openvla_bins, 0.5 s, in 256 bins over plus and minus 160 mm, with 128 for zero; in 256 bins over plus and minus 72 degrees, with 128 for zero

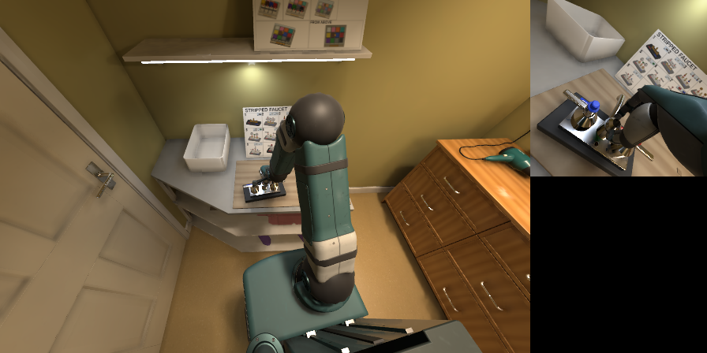R -3 28 890, -8 62 78, -17 -78 61, 10, tips 14 29 124, 16 64 126, 7 43 68. Base. Head -12 52. Camera 821, 0 -62 -78

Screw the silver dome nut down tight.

130 128 128 131 125 187 0 128 128 128 128 128 128 128 128 126 128 128 128 128 128
